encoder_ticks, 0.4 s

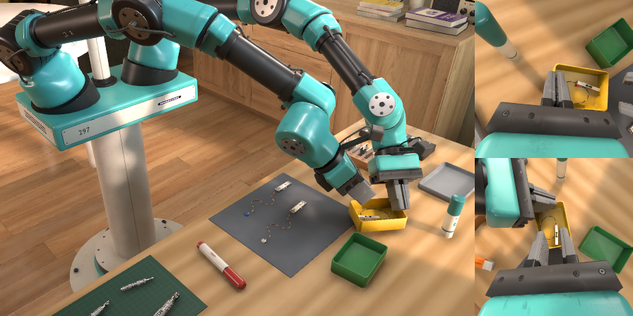R joints -19 73 57 7 17 135, 862 97 838, 52 49 -70, 76 -65 10, 24. L joints 0 72 48 26 26 117, 915 168 795, 59 -44 -67, -60 -80 0, 2. Camera 1194 -562 1367, -61 57 -54, 68 73 0
1827,2874,2695,2130,2238,3588,24,2052,2865,2592,2340,2339,3374,2

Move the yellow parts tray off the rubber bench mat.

1828,2899,2666,2107,2235,3618,19,2052,2865,2593,2342,2339,3372,0
